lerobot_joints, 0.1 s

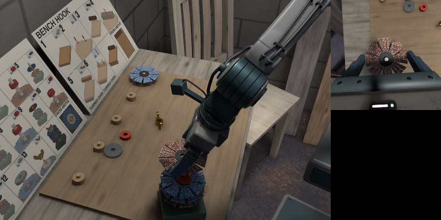R joints -41 29 30 96 -45 49 -106, 388 492 196, 41 14 -90, 33 -95 0, 99. Torso joints 529. Base. Camera 118 955 767, 43 -63 -65, -82 -57 1
{"j1.pos": -40.9, "j2.pos": 29.0, "j3.pos": 29.6, "j4.pos": 96.0, "j5.pos": -44.9, "j6.pos": 48.5, "j7.pos": -106.1, "grip.pos": 90, "t1.pos": 528.6, "forward.pos": 0.0, "left.pos": 0.0, "turn_left.pos": 0.0}

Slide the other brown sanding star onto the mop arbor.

{"j1.pos": -41.1, "j2.pos": 28.9, "j3.pos": 29.5, "j4.pos": 96.3, "j5.pos": -45.2, "j6.pos": 48.3, "j7.pos": -105.7, "grip.pos": 81, "t1.pos": 528.6, "forward.pos": 0.0, "left.pos": 0.0, "turn_left.pos": 0.0}
